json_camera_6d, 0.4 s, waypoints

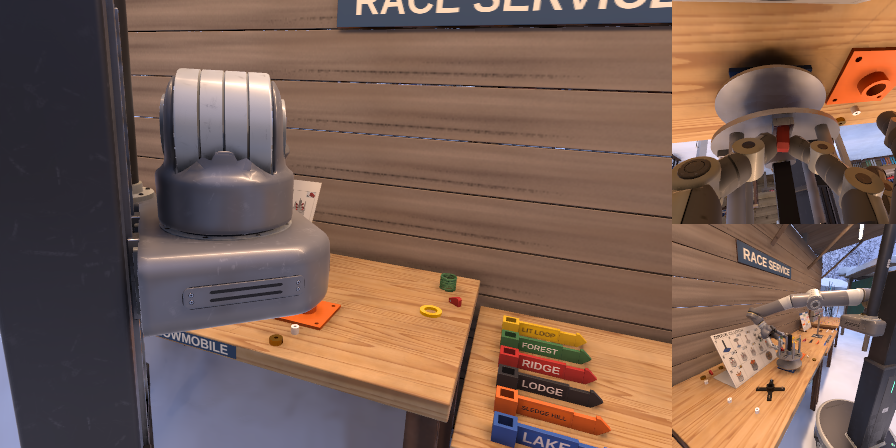R -213 48 1143, -11 91 -41, 93 -5 -36, 7, tips 0 -17 175, 30 95 176, 0 13 178, -30 95 176. Base. Camera 496, 5 -96 -27
{"arm": {"position": [-0.213, 0.048, 1.143], "rotation": [0.341, 0.417, 0.842, 0.933, -0.046, -0.356], "gripper": 0.007, "thumb": [0.000, -0.017, 0.175], "index": [0.030, 0.095, 0.176], "middle": [0.000, 0.013, 0.178], "ring": [-0.030, 0.095, 0.176]}, "base": [0.000, 0.000, 0.000]}

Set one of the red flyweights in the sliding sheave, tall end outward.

{"arm": {"position": [-0.210, 0.052, 1.144], "rotation": [0.297, 0.397, 0.869, 0.936, 0.059, -0.347], "gripper": 0.000, "thumb": [0.000, -0.009, 0.172], "index": [0.030, 0.095, 0.176], "middle": [0.000, -0.001, 0.172], "ring": [-0.030, 0.095, 0.176]}, "base": [0.000, 0.000, 0.000]}
